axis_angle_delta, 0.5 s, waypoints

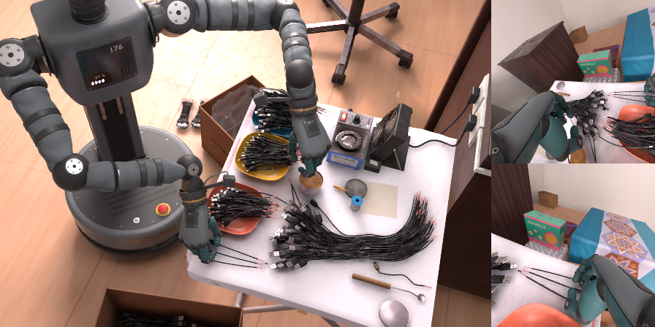R 502 83 12, 29 31 -91, 73 -68 0, 4, tips 18 33 107, 18 61 108, 6 44 74, -10 40 66, -21 39 60. L 465 310 179, 0 -14 -99, -100 0 0, 7, tips 17 -31 107, 18 -63 107, 6 -44 74, -10 -40 66, -22 -39 60. Camera 1026 -131 1218, -49 27 -83, 45 89 2

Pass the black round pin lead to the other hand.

right position: 0.2 0.2 -0.9; rotation: -0.43 0.22 -0.88 0.3; gripper: 0.5; thumb: 0.0 0.0 0.0; index: 0.0 0.0 0.0; middle: 0.0 0.0 -0.1; ring: 0.0 0.0 0.0; little: 0.0 0.0 0.0
left position: 0.0 0.0 0.0; gripper: 0.7; thumb: 0.0 0.0 0.0; index: 0.0 0.0 0.0; middle: 0.0 0.0 -0.1; ring: 0.0 0.0 0.0; little: 0.1 0.0 0.0
